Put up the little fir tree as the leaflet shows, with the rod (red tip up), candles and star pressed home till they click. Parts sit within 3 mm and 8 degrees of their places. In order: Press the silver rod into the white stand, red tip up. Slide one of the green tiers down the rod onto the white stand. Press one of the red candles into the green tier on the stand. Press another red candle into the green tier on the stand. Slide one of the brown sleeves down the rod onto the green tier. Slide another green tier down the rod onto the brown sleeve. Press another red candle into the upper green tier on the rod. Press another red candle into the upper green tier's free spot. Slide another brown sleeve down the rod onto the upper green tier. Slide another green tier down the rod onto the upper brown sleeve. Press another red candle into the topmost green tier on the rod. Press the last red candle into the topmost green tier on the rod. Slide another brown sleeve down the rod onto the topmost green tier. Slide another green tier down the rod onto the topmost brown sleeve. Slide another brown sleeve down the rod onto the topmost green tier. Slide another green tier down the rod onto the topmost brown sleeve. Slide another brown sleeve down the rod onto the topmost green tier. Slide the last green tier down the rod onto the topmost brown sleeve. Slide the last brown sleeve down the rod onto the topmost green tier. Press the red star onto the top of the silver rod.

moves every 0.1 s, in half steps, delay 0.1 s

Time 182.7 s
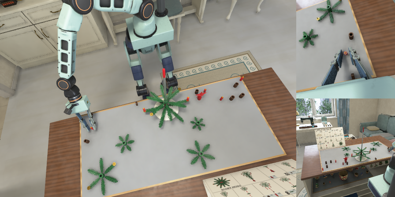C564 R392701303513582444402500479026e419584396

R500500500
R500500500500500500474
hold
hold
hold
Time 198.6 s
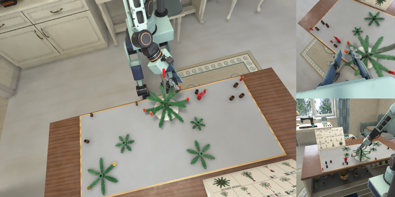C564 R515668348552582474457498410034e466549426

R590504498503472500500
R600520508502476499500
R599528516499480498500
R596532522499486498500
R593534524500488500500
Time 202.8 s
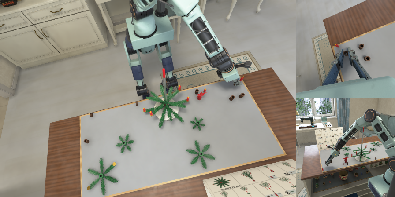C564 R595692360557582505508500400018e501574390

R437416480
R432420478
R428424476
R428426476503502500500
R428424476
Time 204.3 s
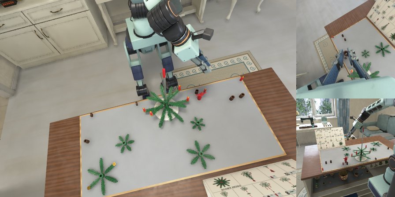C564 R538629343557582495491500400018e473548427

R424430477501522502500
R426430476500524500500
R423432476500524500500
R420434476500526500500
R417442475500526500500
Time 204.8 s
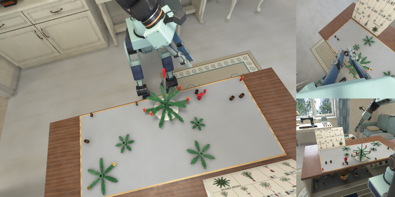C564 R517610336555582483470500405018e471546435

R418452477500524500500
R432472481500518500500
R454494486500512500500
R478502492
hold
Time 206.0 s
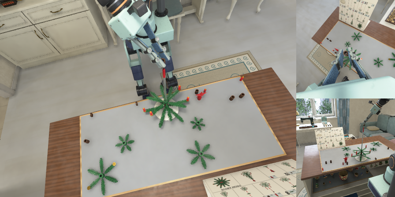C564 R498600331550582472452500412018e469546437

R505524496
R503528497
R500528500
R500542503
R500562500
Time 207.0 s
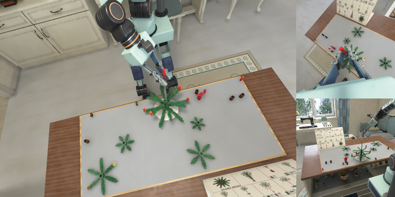C564 R498631330551582472452500412018e469547433

R500606503
R498608501
R500606503
R500596503501500502500
R500580503
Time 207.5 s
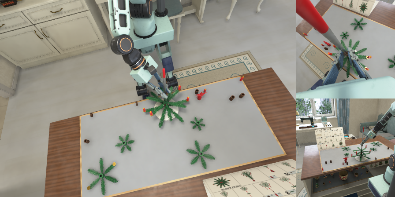C564 R498660330551581472452500412018e466550421

R500556503
R500536503
R500516503
hold
hold
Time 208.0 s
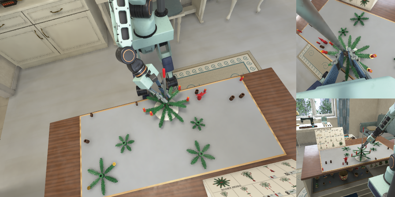C564 R498670330551582472452500412018e464553413

R500506503501500502516
hold
R503502500
hold
R490490503500502500503
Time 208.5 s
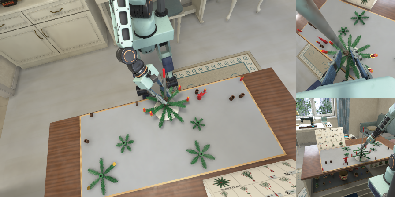C564 R498671330550582472452500412034e464553413

R469478510500504500500
R443472506500510500500
R420474494500520500500
R406484474500528500500
R406498453500530500500
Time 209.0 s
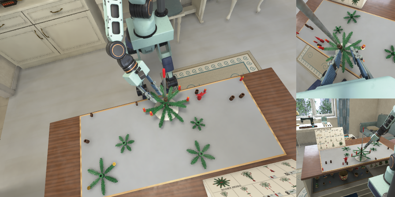C564 R484666330547582467442500418037e463551418

R414512437500532500500
R420518429500534500500
R425518425500534500500
R426520421498534501500
R431522420500536503500
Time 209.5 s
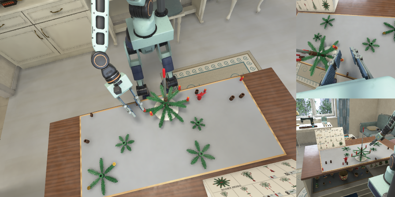C564 R462669312535582455421501439037e457556410

R434522417498536501500
R438524416498536501500
R437526415498536501500
R440526415498536501500
R440526415497536503500
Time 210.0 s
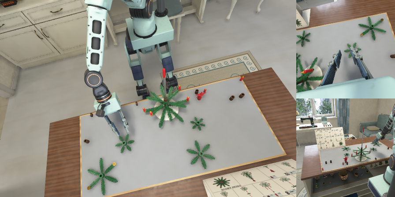C564 R444676290519582446405501468037e455565395

R440528412497536503500
R442528415498534501500
R443530412498536501500
R443532412497536503500
R447536414497534503500
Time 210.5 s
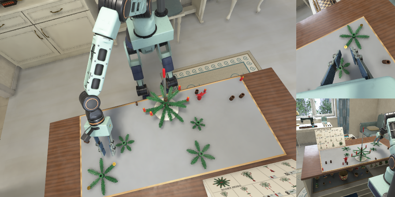C564 R428684266500583443400501501037e459583378

R449540417497532503500
R462538430497528503500
R478534448497520503500
R490522469498512501500
R497510487
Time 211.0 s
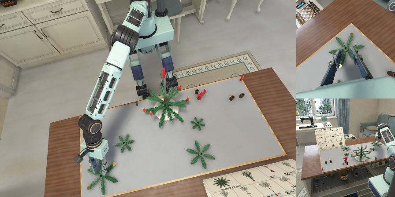C564 R417694249486582445403500525037e462609364

hold
hold
hold
hold
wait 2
R495514488
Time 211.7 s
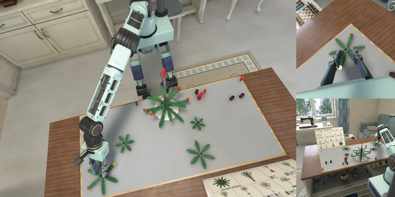C564 R417694248485582445403500526037e462612363

R492528478
R492536478
R493528480
R498516488
hold
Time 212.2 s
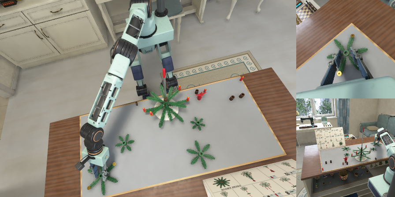C564 R415701243485582445403500526037e458624361

hold
R500498500497500500463
hold
hold
hold
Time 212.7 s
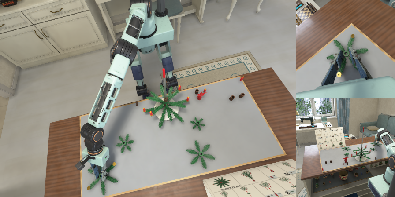C564 R415701243485582444403500526022e457624361

hold
hold
hold
hold
R504476505
R509448511503498500500
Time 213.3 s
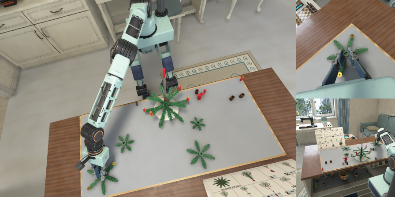C564 R415701243485582444403500526020e457624361

R524420522e536422515
R535410536500498500500e555398522
R546406545e558390532
R548406548
R549412550
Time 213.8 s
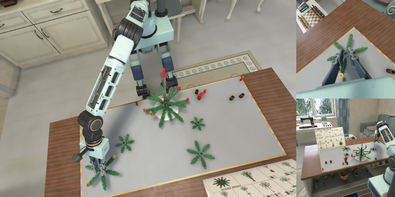C564 R422681250486581443403500524020e468601367

R549414550
R551414552
R551414552
R548414551
R548412551
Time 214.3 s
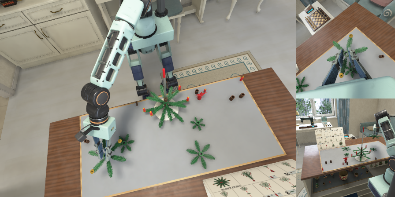C564 R436658264486581444403500524020e480578381

R548414551
R548414551502498499500e532452564
R549414553502496499500e527454566
R549414553501494502500
R549416553501492502500
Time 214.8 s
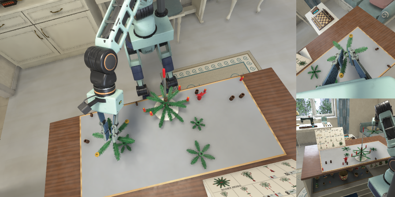C564 R449635279488582444402501522020e489563399

R552416556503490500500
R553418557502488499500
R556420558500482500500
R557426559501478502500
R561432561503474500500
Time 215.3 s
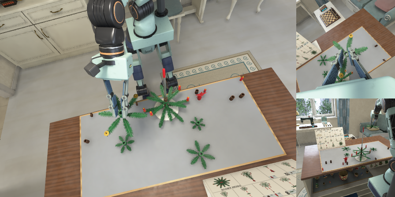C564 R463613294494581442401500511020e487552420

R568438566502472499500
R570446569502472499500
R573460572502472499500
R577474577502474499500
R575490578500480500500
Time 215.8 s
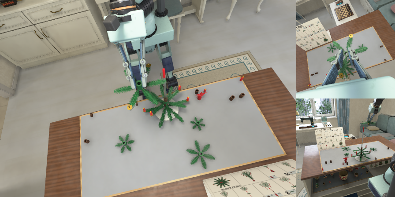C564 R482598313508582443401500486020e473546440

R571500573501486502500
R559508558503490500500
R539510538
R520506517
hold
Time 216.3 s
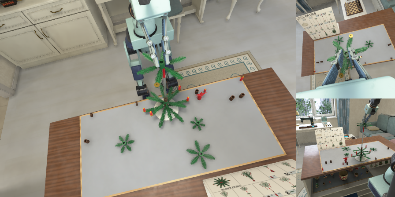C564 R498598330515582445403500474020e459546451

R500500500
R500500500
hold
hold
hold
R499514498
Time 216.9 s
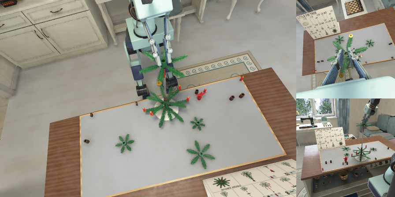C564 R499598331515582445403500474020e459546452

R500526497
R500528497
R500524500
R500530500
R500544500500502500500
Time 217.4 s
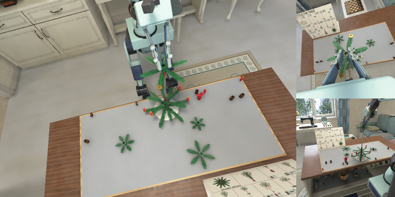C564 R499604330515582445403500474020e459546451

R500566500
R501586502500504500500
R500598500500506500500
R498600501500506500500
R498604501500504500500
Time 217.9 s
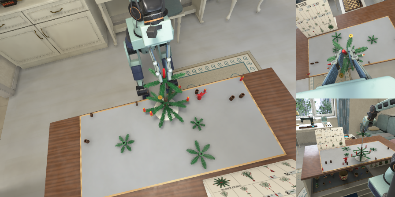C564 R499626330513582444403500478020e462546450

R498600501500504500500
R500600503500506500500
R501600502
R500586500500504500500
R498572501500504500500
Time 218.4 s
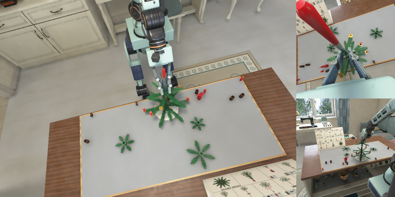C564 R499653330511582444402500482020e474546441

R498550501
R498530501
R498514501
hold
hold
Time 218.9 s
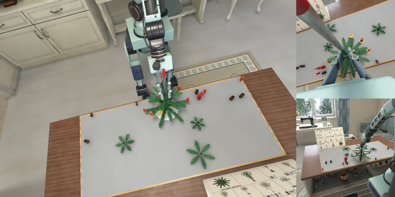C564 R499663330510582443401501483020e481547434

R500500500
R499500498501500502517
hold
hold
hold
R501496504500500500489
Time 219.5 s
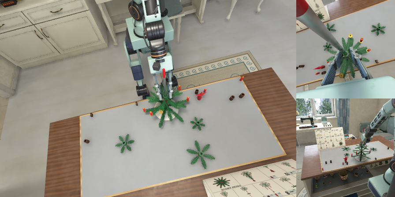C564 R498663330510582444401500483037e481547434

R502484522500498500500
R506472539499494498500
R531468550500482500500
R559472549500474500500
R588486536500468500500
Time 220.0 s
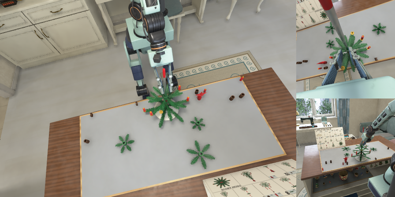C564 R501658337513582444403500477026e473546442

R602502522500466500500
R604514512501468502500
R600518511500470500500
R598522515502470499500e557508478
R601526518502470499500e556510474
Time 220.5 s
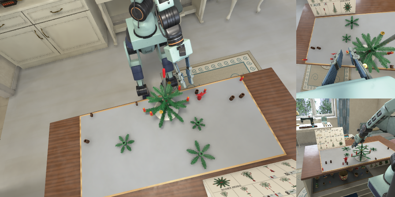C564 R527659344528582450413499450026e479546440

R606528521499470498500e549512472
R602530522499470498500
R603532526502470499500
R601530528502470499500
R598532533499470498500
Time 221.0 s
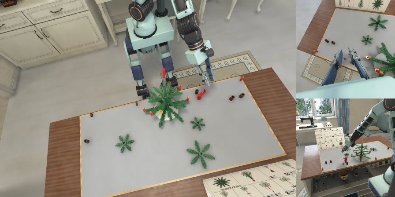C564 R554667350541582460430500428026e493550432

R595536536499470498500
R593538537502470499500
R594540541502468499500e539528460
R588542546500466497500e539530460
R583546550500466497500e538534458
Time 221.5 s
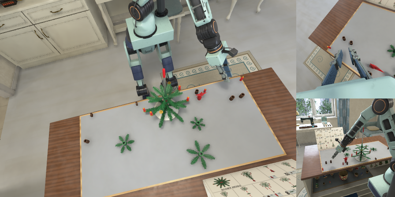C564 R580677360550582474454500411026e504556422

R579552548500466500500e538540452
R575558544500468500500e541546453
R558552530502476499500
R537540513502486499500
R518522503
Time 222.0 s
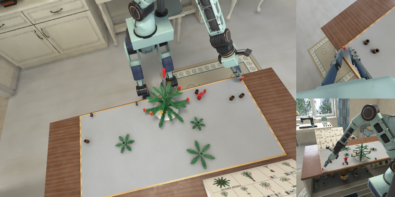C564 R600691372556582489480500402026e515567412

R507506499499498498500
hold
hold
hold
hold
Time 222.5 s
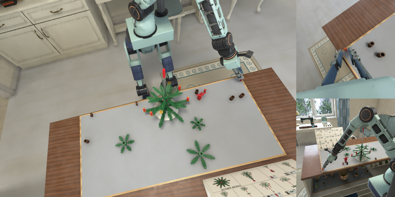C564 R603694372557582490483500401026e516569409

hold
R514516498
R526528497
R529534497
R523526496
R512516498
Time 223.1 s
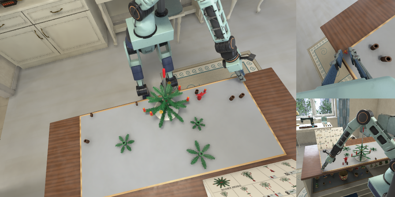C564 R608700372556582491483500401026e520574406

hold
hold
R500498500500500500474
hold
hold
